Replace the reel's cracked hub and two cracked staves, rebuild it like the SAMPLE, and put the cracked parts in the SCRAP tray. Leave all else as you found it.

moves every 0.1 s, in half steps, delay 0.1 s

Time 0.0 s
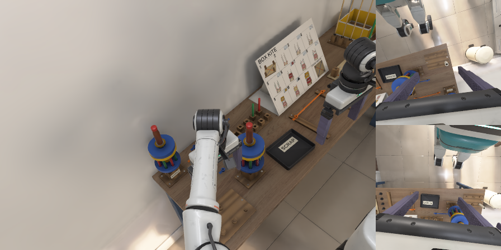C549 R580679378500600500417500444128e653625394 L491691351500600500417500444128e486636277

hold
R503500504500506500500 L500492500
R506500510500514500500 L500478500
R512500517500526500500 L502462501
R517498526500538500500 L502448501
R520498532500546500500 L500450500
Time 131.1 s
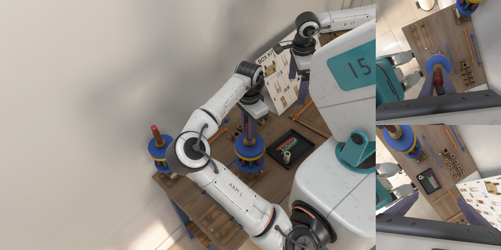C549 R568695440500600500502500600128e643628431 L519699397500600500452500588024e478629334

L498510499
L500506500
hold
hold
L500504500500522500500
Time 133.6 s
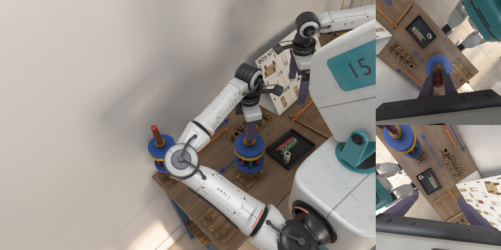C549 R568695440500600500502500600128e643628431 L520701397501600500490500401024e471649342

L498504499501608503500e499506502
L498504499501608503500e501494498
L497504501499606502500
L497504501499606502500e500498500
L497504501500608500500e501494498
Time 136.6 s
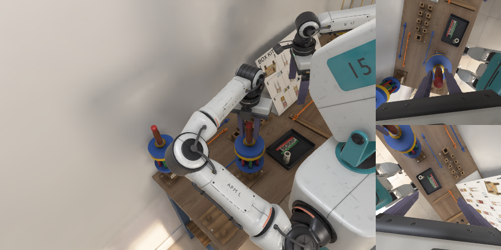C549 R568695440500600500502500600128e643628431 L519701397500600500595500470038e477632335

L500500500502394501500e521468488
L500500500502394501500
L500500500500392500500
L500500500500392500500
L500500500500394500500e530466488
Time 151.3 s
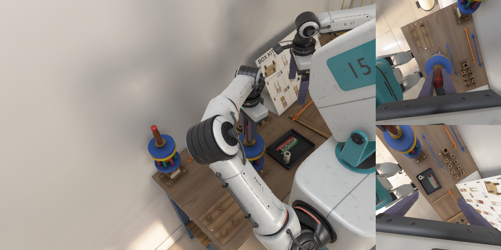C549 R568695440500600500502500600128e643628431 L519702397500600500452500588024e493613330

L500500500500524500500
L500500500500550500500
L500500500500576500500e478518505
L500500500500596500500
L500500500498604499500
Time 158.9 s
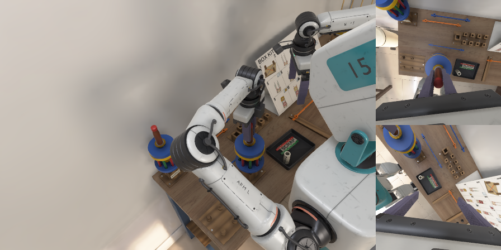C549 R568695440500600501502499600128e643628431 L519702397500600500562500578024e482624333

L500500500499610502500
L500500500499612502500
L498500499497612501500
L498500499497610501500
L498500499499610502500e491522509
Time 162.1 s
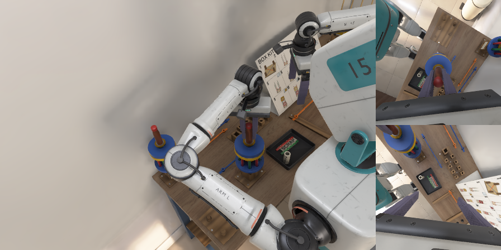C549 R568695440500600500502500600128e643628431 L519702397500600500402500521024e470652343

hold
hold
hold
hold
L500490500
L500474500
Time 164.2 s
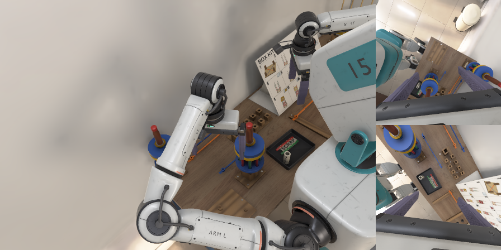C549 R568695440500600500502500600128e643628431 L491676363500600501402500521128e459641302

hold
L498502499
hold
hold
hold
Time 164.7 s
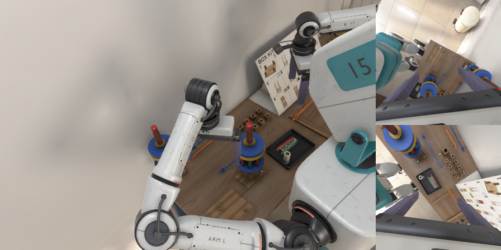C549 R568695440500600500502500600128e643628431 L489677360500600500402500521128e459643300

hold
hold
hold
hold
hold
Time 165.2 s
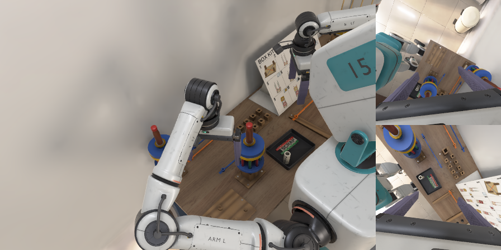C549 R568695440500600501502500600128e643628431 L489677360500600500402500521128e459643300

hold
hold
hold
hold
hold
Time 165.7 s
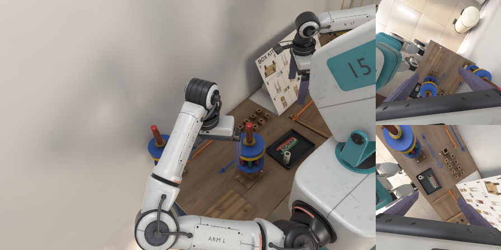C549 R568695440500600501502500600128e643628431 L489677360500600500402500521128e459643300

done
